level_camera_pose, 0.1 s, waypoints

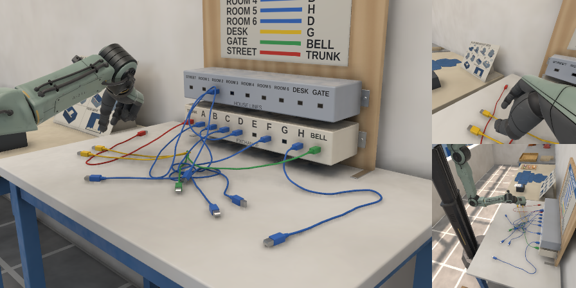R -289 271 1178, -44 85 28, 38 -11 92, 15, tips 19 32 149, 21 80 150, 8 53 90, -14 48 79. Base. Camera 366, 0 27 96, 100 2 0
R428568545456585528538489592015t500500500i500500500m500500500r500500500 B500500500

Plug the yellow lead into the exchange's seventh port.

R420577544444577531549500587016
